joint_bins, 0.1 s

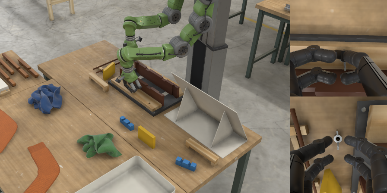R joints -7 -35 41 93 137 123 39, 343 -166 69, 0 0 -100, -27 96 0, 19, tips 19 -17 147, 18 17 147, -18 18 146, -18 -17 146. L joints -6 3 25 70 134 133 -117, 472 139 65, -13 -4 -99, 26 -96 0, 0, tips 0 -3 145, 18 -11 108, -18 -11 108, -18 11 108. Torso joints 821. Base. Camera 1128 1674 1273, -35 -72 -60, -90 43 1

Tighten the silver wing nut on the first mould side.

128 128 128 129 128 128 128 38 128 128 128 128 128 128 128 128 128 128 128 128 127 126 131 130 126 132 127 0 128 128 128 128 128 128 128 128 128 128 128 128 128 128 128 128
